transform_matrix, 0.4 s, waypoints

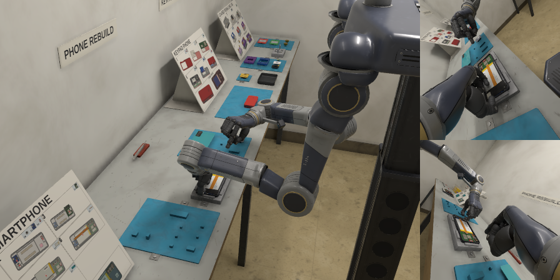R 411 -135 92, 35 65 -67, 31 60 74, 0, tips 21 44 80, 18 48 125, 6 44 75, -10 40 66, -22 38 60. L 436 54 30, 7 -6 -100, 2 100 -6, 16, tips 17 -25 106, 17 -69 108, 6 -43 74, -10 -41 66, -21 -39 59. Base. Camera 120 1131 849, 24 -84 -49, -96 -28 2
right matrix: -0.884 0.313 0.348 0.411 0.468 0.597 0.652 -0.135 -0.003 0.739 -0.674 0.092; gripper: 0.000; thumb: 0.021 0.044 0.080; index: 0.018 0.048 0.125; middle: 0.006 0.044 0.075; ring: -0.010 0.040 0.066; little: -0.022 0.038 0.060
left matrix: -0.997 0.017 0.070 0.436 0.013 0.998 -0.062 0.054 -0.071 -0.061 -0.996 0.030; gripper: 0.016; thumb: 0.017 -0.025 0.106; index: 0.017 -0.069 0.108; middle: 0.006 -0.043 0.074; ring: -0.010 -0.041 0.066; little: -0.021 -0.039 0.059
base: 0.000 0.000 0.000

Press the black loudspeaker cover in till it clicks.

right middle: 0.006 0.044 0.074; ring: -0.010 0.040 0.067
left matrix: -0.997 0.018 0.070 0.436 0.014 0.998 -0.062 0.054 -0.071 -0.061 -0.996 0.063; thumb: 0.017 -0.025 0.107; index: 0.017 -0.068 0.108; middle: 0.006 -0.044 0.074; ring: -0.010 -0.040 0.065; little: -0.021 -0.039 0.060
